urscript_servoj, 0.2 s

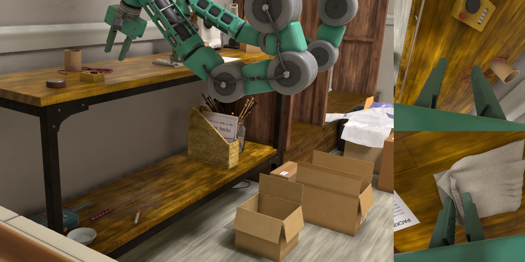R joints -12 13 78 26 119 156 129, 538 -92 788, 0 11 -99, 2 99 11, 14. L joints 10 -22 84 76 126 146 36, 481 301 849, 44 0 -90, 88 21 43, 40. Torso joints 23. Base. Camera -506 1274 1024, 55 -79 -28, -82 -58 3
servoj([-0.2169, 0.2339, 1.3540, 0.4606, 2.0817, 2.7291, 2.2595]) # right
rq_move(220) # right
servoj([0.1725, -0.3833, 1.4684, 1.3188, 2.1953, 2.5563, 0.6329]) # left
rq_move(157) # left
set_torso([0.023])
set_base([0.000, 0.000, 0.0000])

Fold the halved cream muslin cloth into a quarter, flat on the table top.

rq_move(206) # right
